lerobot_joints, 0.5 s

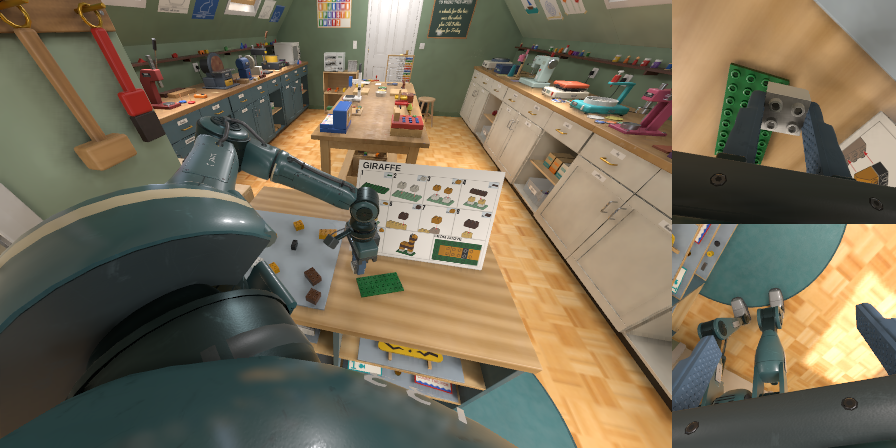R joints -25 133 30 118 -56 71 -137, 379 -263 316, 0 0 -100, 0 -100 0, 110. L joints 92 69 -118 113 80 -66 21, 383 330 78, 0 0 -100, 43 90 0, 30. Torso joints 461. Base. Head 50 41. Camera 83 65 577, 48 58 -66, 77 -64 0
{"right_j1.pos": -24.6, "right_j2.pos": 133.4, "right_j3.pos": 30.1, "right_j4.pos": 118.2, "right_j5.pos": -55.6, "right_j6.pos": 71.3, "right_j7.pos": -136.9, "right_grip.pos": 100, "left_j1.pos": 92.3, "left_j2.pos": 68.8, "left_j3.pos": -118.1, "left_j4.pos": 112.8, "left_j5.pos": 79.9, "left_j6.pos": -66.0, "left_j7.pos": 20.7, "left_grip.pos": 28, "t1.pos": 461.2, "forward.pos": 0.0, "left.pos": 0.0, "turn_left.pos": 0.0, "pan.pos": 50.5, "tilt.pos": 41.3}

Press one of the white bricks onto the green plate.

{"right_j1.pos": -24.6, "right_j2.pos": 133.3, "right_j3.pos": 30.1, "right_j4.pos": 118.2, "right_j5.pos": -55.5, "right_j6.pos": 71.3, "right_j7.pos": -136.9, "right_grip.pos": 100, "left_j1.pos": 88.3, "left_j2.pos": 60.0, "left_j3.pos": -117.1, "left_j4.pos": 109.7, "left_j5.pos": 78.4, "left_j6.pos": -63.5, "left_j7.pos": 22.9, "left_grip.pos": 0, "t1.pos": 461.3, "forward.pos": -0.2, "left.pos": 0.1, "turn_left.pos": 0.0, "pan.pos": 50.3, "tilt.pos": 41.3}
